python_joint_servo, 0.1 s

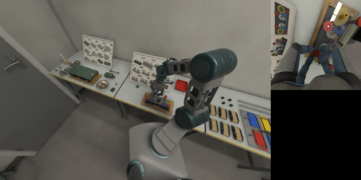R joints 55 -72 12 129 0 40 -113, 438 -49 95, 0 0 -100, -64 77 0, 29, tips 0 -24 157, 24 0 157, 0 24 157, -24 0 157. Torso joints 573. Base. Camera 13 158 755, 58 -4 -82, -7 -100 0
arm.servo_j([0.967, -1.260, 0.201, 2.248, -0.004, 0.696, -1.966])
arm.gripper.move(0.029)
arm.move_thumb(0.000, -0.024, 0.157)
arm.move_index(0.024, 0.000, 0.157)
arm.move_middle(0.000, 0.024, 0.157)
arm.move_ring(-0.024, 0.000, 0.157)
torso.move(0.573)
base.move(0.000, 0.000, 0.000)

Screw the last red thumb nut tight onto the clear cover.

arm.servo_j([0.985, -1.284, 0.211, 2.234, -0.001, 0.701, -2.504])
arm.gripper.move(0.020)
arm.move_thumb(0.000, -0.020, 0.158)
arm.move_index(0.020, 0.000, 0.157)
arm.move_middle(0.000, 0.019, 0.158)
arm.move_ring(-0.020, 0.000, 0.157)
